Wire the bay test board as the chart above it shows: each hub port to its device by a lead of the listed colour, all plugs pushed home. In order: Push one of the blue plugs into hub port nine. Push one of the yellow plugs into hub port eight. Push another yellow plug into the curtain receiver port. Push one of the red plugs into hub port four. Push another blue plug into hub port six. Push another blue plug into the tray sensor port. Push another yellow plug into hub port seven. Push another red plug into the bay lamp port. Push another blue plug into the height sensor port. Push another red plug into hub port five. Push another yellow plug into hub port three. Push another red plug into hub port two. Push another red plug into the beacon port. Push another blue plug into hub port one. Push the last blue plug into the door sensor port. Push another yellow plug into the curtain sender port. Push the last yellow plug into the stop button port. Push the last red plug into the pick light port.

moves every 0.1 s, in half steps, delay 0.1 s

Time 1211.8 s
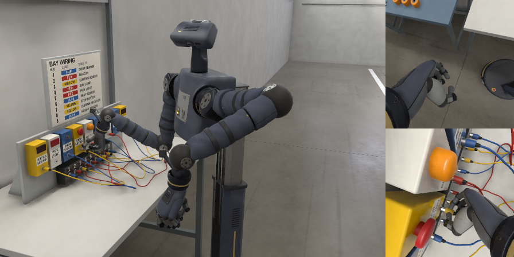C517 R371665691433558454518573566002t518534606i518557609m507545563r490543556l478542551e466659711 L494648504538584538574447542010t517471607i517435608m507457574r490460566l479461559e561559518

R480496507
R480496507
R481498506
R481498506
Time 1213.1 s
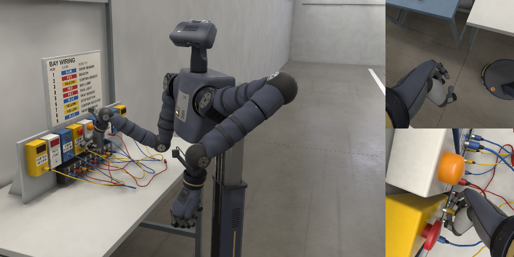C517 R369665692433558454518573566005t517532606i519559609m507545563r490543556l478542551e465659711 L506649506535585540570448549010t517471607i517435608m507457574r490460566l479461559e567549525

R515492494i499507499m500500506r501496504l501498505 L625504518499476502500
R519484494t501500499i500503499m500500506r500499505l501499504 L625502522500476500500
R529474497500496500500t501502500m500500506r500499503l501498504e509498512 L623500526500476500500
R542468507501490498500i500499500m500499505r500500502l500499504e516496525 L620498527500474500500
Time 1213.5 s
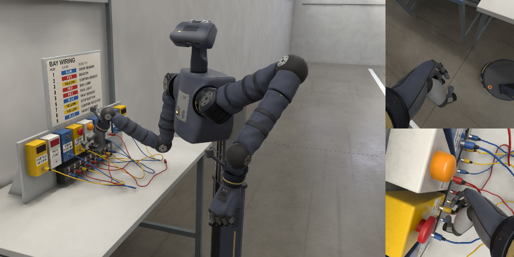C517 R372663691433558454518573566014t517527606i517566608m507544569r490540560l478540554e466659711 L532649511526586545561450561010t517471607i517435608m507457574r490460566l479461559e577539540

R557470529502480496500r500500502l500500504e530494541 L621498529501474498500
R569476549503468495500r500500502e546490557 L621496532504474497500
R578482570506458494500m500500501r500500502e564476587 L612496533504476497500e511478551
R582486583507450495500r500500502e582446629 L596496529504478497500e469452511
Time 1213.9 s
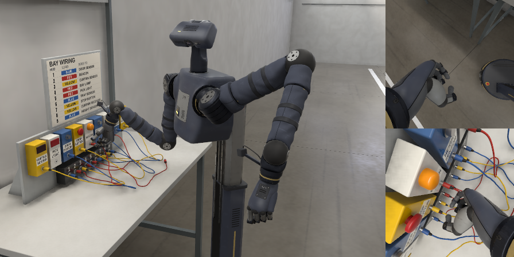C517 R386657698444561444507571570011t517529606i518565608m507543573r490541563l478539559e477656725 L561649519515585551546449572010t517471607i517435608m507457574r490460566l479461559e588535560

R580488587508446493500r500500502e594412649 L569496519502484496500e459454487
R578488583508444493500r500500502e590412615 L543496512501490498500e473474487
R577488581508444493500e580434566 L520498504501494498500
R578488579510442494500e570450538 L509500500
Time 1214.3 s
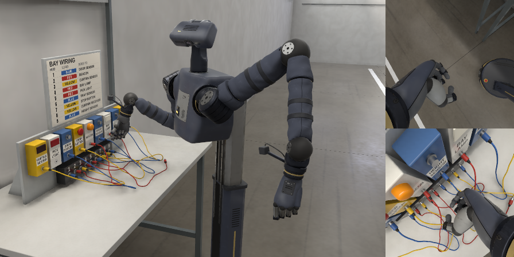C517 R403655715469566432484567572011t517529606i518565608m507543574r490540565l478539559e492643746 L574648523510584553538447576010t517471607i517435608m507457574r490460566l479461559e582529559

R576488578510442494500e563452527 L501500498
R575490580512444495500
R572492578512444495500
R571492575514442496500
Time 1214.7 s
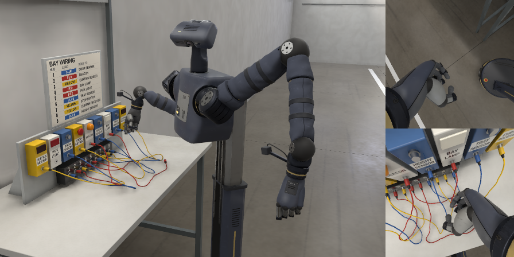C517 R421652732501572431457563565011t517529606i518565608m507543574r490541566l478539559e506632753 L575648523510584553537447576010t517471607i517435608m507457574r490460566l479461559e582529558

R572490573514442496500
R572490573514444499500
R570490572514444499500e534474500
R568490571514444499500e531478497
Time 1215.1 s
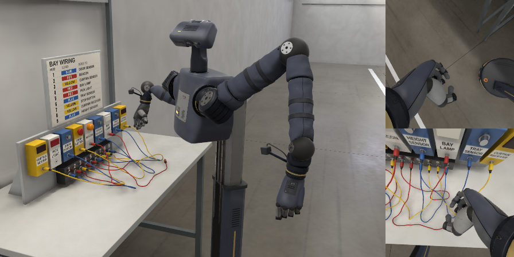C517 R440650751532579448432558545011t517529606i518565608m507543574r490541566l478539559e517622755 L575648523510584553537447576010t517471607i517435608m507457574r490460566l479461559e582529558

R562492566513446500500
R555494557512454502500
R542494541510466503500
R525496525506478501500
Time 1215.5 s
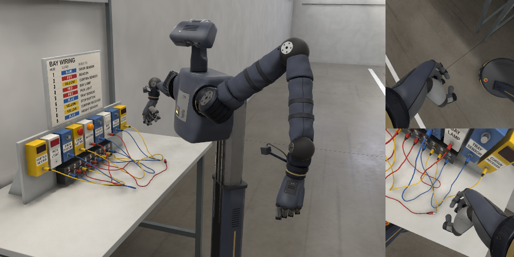C517 R453648765547583470419554523011t517529606i518565608m507543574r490541566l478539559e524617754 L575648523510584553537447576010t517471607i517435608m507457574r490460566l479461559e582529558

R512498511
R503500504 L498500499
R500500500500500500500
hold
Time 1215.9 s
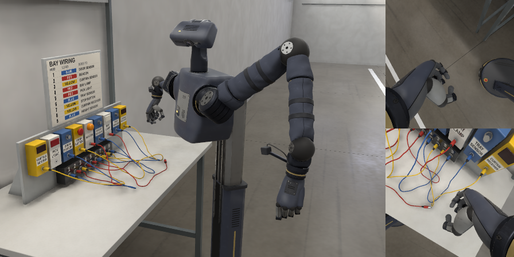C517 R456648768548584475417553518011t517529606i518565608m507543574r490541566l478539559e525617754 L575648523510584553537447576010t517471607i517435608m507457574r490460566l479461559e582529558

R500500500
B500500497
B500500491
B500500483
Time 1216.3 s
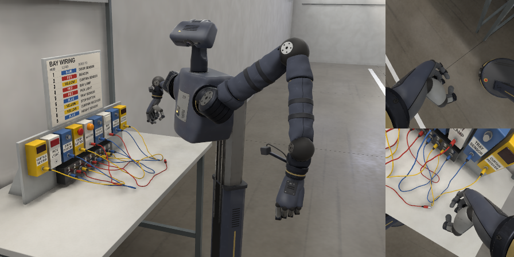C517 R457648769548584475417553519011t517529606i518565608m507543574r490541566l478539559e526617754 L574648522511584553538447576010t517471607i517435608m507457574r490460566l479461559e581529557

B500500476
B500500469
R502500501 L498500499 B500500463
B500500457
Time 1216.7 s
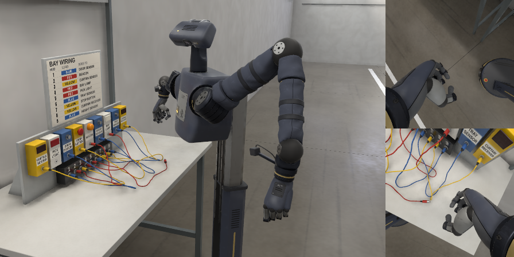C517 R468648774545584471419553526011t517529606i518565608m507543574r490541566l478539559e536617753 L562648518516584552544447572010t517471607i517435608m507457574r490460566l479461559e572529552

L498500499500502500500 B500500451
B500500446
B500500441
B500500436
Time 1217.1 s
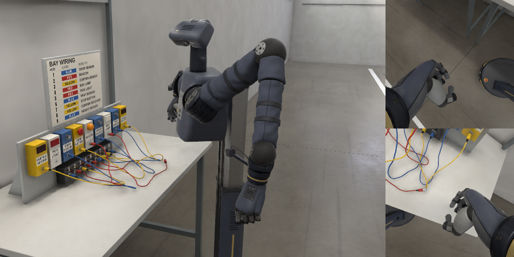C517 R489648781540584464425553539011t517529606i518565608m507543574r490541566l478539559e552617749 L540648513524584549556447564010t517471607i517435608m507457574r490460566l479461559e556529545

B500500431
B500500427
R502500501 L499500502 B500500424
B500500422
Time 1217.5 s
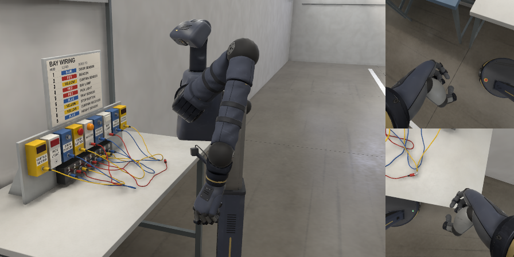C517 R515648784532584457433553553011t517529606i518565608m507543574r490541566l478539559e568617743 L515648511533584543567447552010t517471607i517435608m507457574r490460566l479461559e539529540

B500500420
B500500418
B500500416
B500500415
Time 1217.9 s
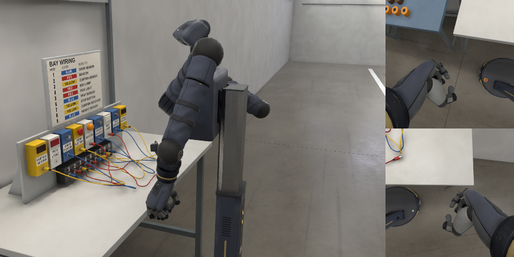C517 R553648780519584449450553569011t517529606i518565608m507543574r490541566l478539559e595617723 L477648518544584532579447532010t517471607i517435608m507457574r490460566l479461559e506529539

B500500415
B499500416
B499500418
L500500500 B500500419
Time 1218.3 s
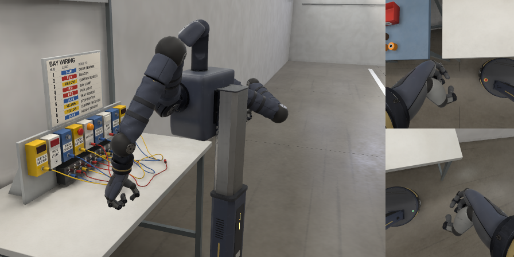C517 R586648767506584446469553579011t517529606i518565608m507543574r490541566l478539559e612617702 L446648533551584520584447511010t517471607i517435608m507457574r490460566l479461559e479529546

B500500421
R498500499 B500500424
B500500428
R500500500 B500500432
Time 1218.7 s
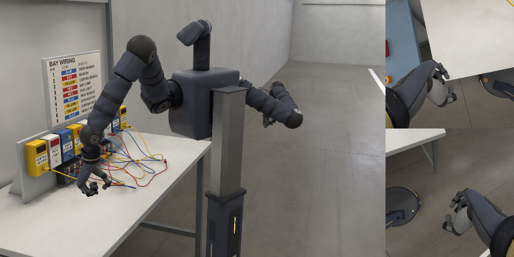C517 R611648749493584446488553584011t517529606i518565608m507543574r490541566l478539559e622617679 L422648553554584508584447491010t517471607i517435608m507457574r490460566l479461559e457529558

B500500436
L501500498 B500500440
R499500502 B500500446
B500500452
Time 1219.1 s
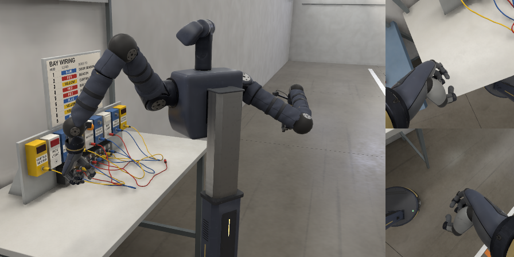C517 R629648730483584448504553585011t517529606i518565608m507543574r490541566l478539559e626617660 L406648573554584498581447476010t517471607i517435608m507457574r490460566l479461559e442529571

B500500457
B500500463
B500500470
R499500502 L501500498 B500500477
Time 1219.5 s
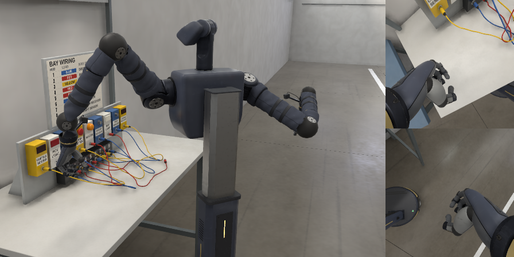C517 R637648718478584451514553584011t517529606i518565608m507543574r490541566l478539559e627617648 L398648586554584492578447467010t517471607i517435608m507457574r490460566l479461559e434529581

B500500483
R499500502 L501500498 B500500490
hold
hold
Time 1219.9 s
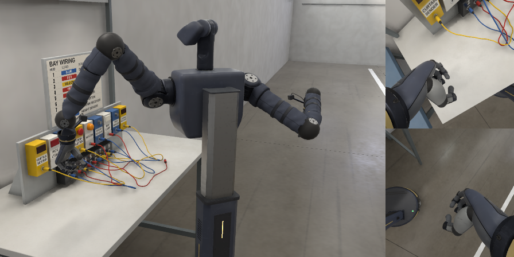C517 R639648714476584451517553583011t517529606i518565608m507543574r490541566l478539559e627617644 L397648590553584490577447464010t517471607i517435608m507457574r490460566l479461559e432529584

L501506514501500494500 B500500500
L505514532501502485500
L508524561501504473500
L510534585500504463500
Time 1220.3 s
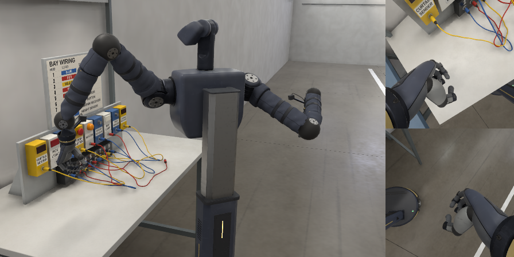C517 R640648714476584451517553583011t517529606i518565608m507543574r490541566l478539559e627617644 L398650595560580490572441463010t517471607i517435608m507457574r490460566l479461559e428530585

L514542603498504458500e402546542
L518544613495502459500
L524540615496498466500
L530534617496496473500
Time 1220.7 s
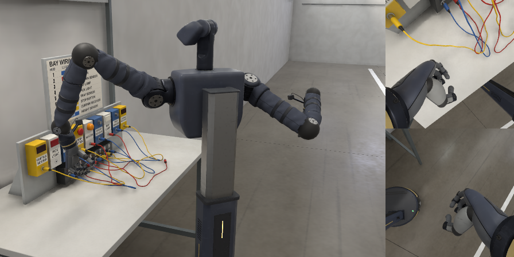C517 R639648714476584451517553583011t517529606i518565608m507543574r490541566l478539559e627617644 L402658618581558487550422463010t517471607i517435608m507457574r490460566l479461559e407539595

L534528617499494481500
L537524616500492488500
L536522618502492492500
L536522618502490492500
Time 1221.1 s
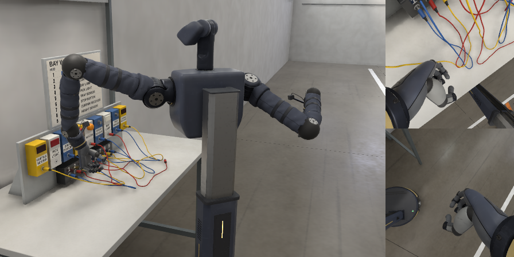C517 R640648714476584451517553583011t517529606i518565608m507543574r490541566l478539559e627617644 L409664643588547490541415466010t517471607i517435608m507457574r490460566l479461559e394550604

L536522618501490494500
L537522616501490494500
L543520613504488497500
L551520607507486504500
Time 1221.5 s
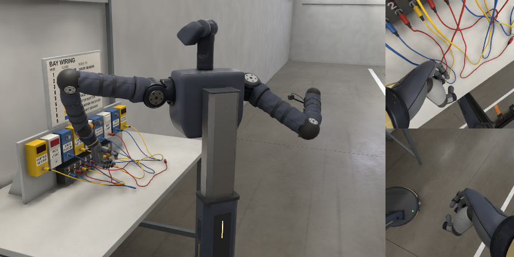C517 R639648714476584451517553583011t517529606i518565608m507543574r490541566l478539559e627617644 L418668669591542497539414468010t517471607i517435608m507457574r490460566l479461559e387564609

L560518599509482509500
L568518589511480513500
L569516583512480516500
L567514578513480518500
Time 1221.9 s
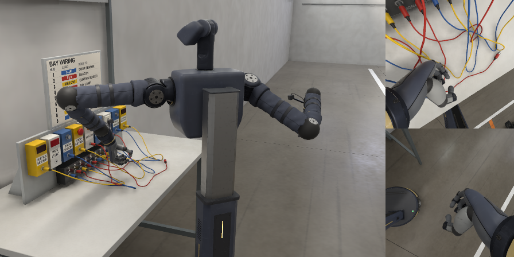C517 R640648714476584451517553583011t517529606i518565608m507543574r490541566l478539559e627617644 L433673693586549513550420467010t517471607i517435608m507457574r490460566l479461559e384586614

L567514578512480520500
L570516584513478523500e527642533
L573518588512476527500
L570518581511472531500
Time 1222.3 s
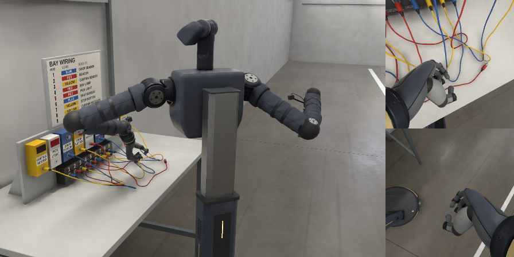C517 R639648714476584451517553583011t517529606i518565608m507543574r490541566l478539559e627617644 L446677709576559528565431469010t517471607i517435608m507457574r490460566l479461559e386607618

L562516575509470537500
L555514562506468544500
L548514554502468547500
L547514551499466547500e612588604
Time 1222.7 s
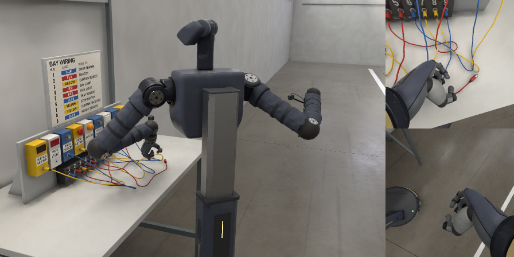C517 R639648714476584451517553583011t517529606i518565608m507543574r490541566l478539559e627617644 L458680725549574546587454482010t517471607i517435608m507457574r490460566l479461559e404639633

L547516548495466547500e615566611
L545518547492466548500e624552602
L542522541490470543500e627540576
L534530530489476533500e606524548
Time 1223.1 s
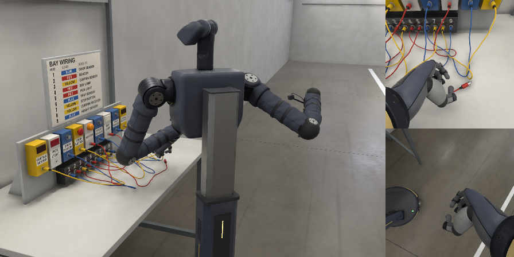C517 R640648714476584451517553583011t517529606i518565608m507543574r490541566l478539559e627617644 L467684737505587550599489509010t517471607i517435608m507457574r490460566l479461559e436657659

L522534519491484520500
L510530507496492511500
L501520503
L498510499
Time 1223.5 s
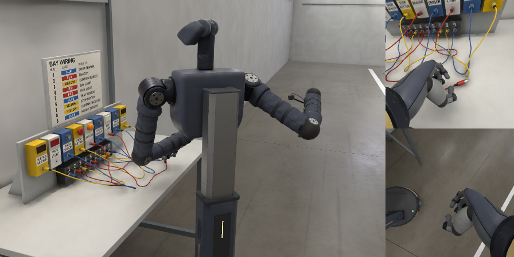C517 R640648714476584451517553583011t517529606i518565608m507543574r490541566l478539559e627617644 L469690740491588546598500517010t517471607i517435608m507457574r490460566l479461559e445658663

hold
hold
hold
L497508510
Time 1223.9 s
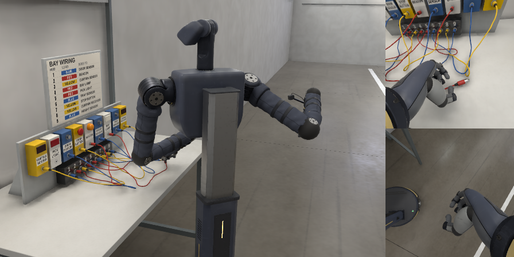C517 R640648714476584451517553583011t517529606i518565608m507543574r490541566l478539559e627617644 L469691740492588546599500517010t517471607i517435608m507457574r490460566l479461559e446658663

L492516519
L489526528
L488534534
L490536527
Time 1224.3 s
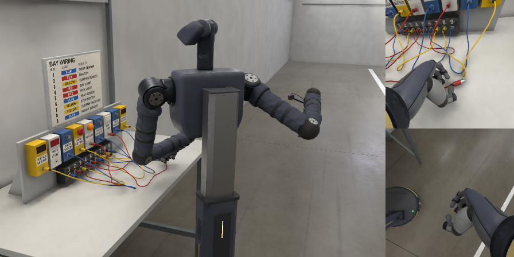C517 R640648714476584451517553583011t517529606i518565608m507543574r490541566l478539559e627617644 L467696745492588546599500517010t517471607i517435608m507457574r490460566l479461559e447658666

L494532515
L497522505
L499514502
hold
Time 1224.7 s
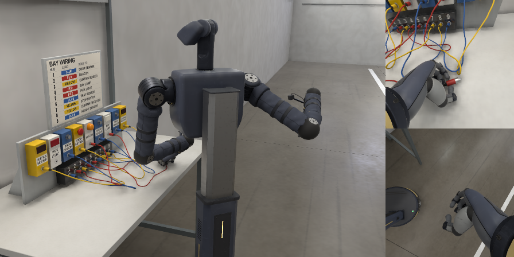C517 R640648714476584451517553583011t517529606i518565608m507543574r490541566l478539559e627617644 L466701748492588546598500517010t517471606i517435608m507457574r490460566l479461559e448658666

L500504500
Lt500496500i500504500
Li500505500
Lt500496500i501505500
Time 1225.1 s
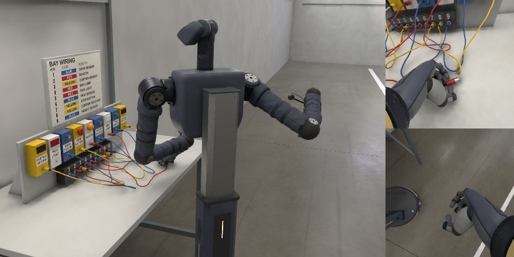C517 R640648714476584451517553583011t517529606i518565608m507543574r490541566l478539559e627617644 L467701748492588546599500517006t518468606i518438608m507457574r490460566l479461559e448658666

Li501505500
Lt500503500i501505500
Lt500501499i500501499
Lt500497498i500502498m500500498r500499498l500500498
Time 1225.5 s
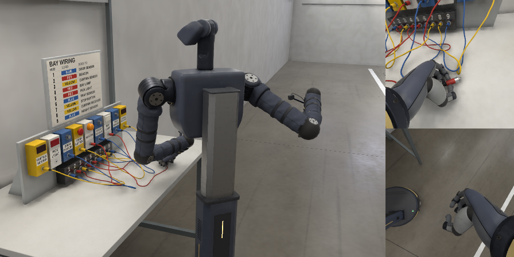C517 R640648714476584451517553583011t517529606i518565608m507543574r490541566l478539559e627617644 L466701748492588546599500517005t518469606i519442608m507457574r490460566l479461559e448658666

Lt501492497i501504497m500500497r500500497
Lt501487494i502510494m500500497r500500497l500500497
L500498500t502483491i503516490m500500497r500500497
L500488500t501488494i502513493m500500497r500500497l501499498
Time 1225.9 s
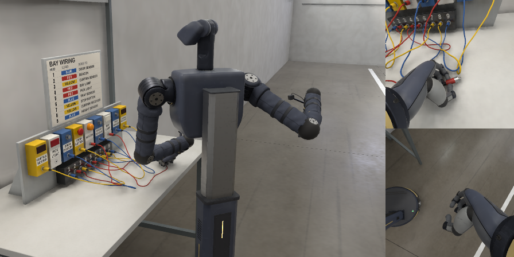C517 R640648714476584451517553583011t517529606i518565608m507543574r490541566l478539559e627617644 L466702748492588546599500517001t518466604i519442606m507457571r490460563l479461557e448658666

L498476499t501491497i502510496m500500497r500500497l501499498e490496506
L496460495501502498500t500493498i500508497m500500497r500499497l501499498e480496503
L490448490501502494500t501493497m500500497l500500498e474498493
L472448476501506485500m500500497r500499497l500500498e454498471
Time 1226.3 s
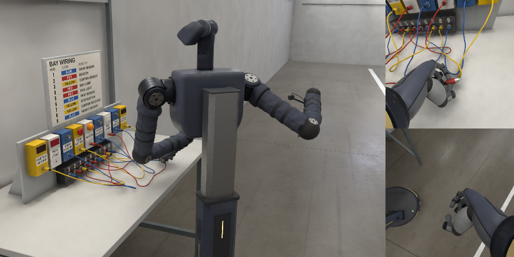C517 R640648714476584451517553583011t517529606i518565608m507543574r490541566l478539559e627617644 L466693747494588547599498516002t517466605i519441608m507457566r490459559l479460554e444657666

L457454458502510476500t502492496i502510495l500500498e432496445
L439460441502514467500m500499498r500499498l500499498e412490415
L428466431503518461500i501509495r500499499e399476393
L424470427502518458500t501491496i501511494m500499499r500498499l500499499e394458381
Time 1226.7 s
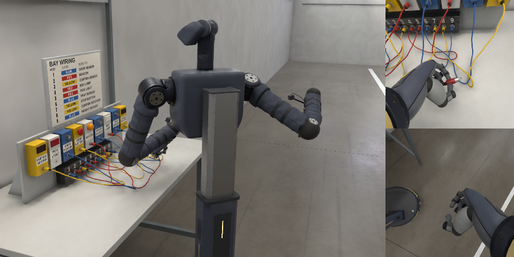C517 R640648714476584451517553583011t517529606i518565608m507543574r490541566l478539559e627617644 L456685737515587548597478508002t518466605i520442608m507456564r490458556l478459551e432656655

L424470427501518457500i501510494m500499499e393436378
L426470428501520457500e394412381
L426470428499518456500t501488495i502512493
L426468428497514460500t501486493i503514491
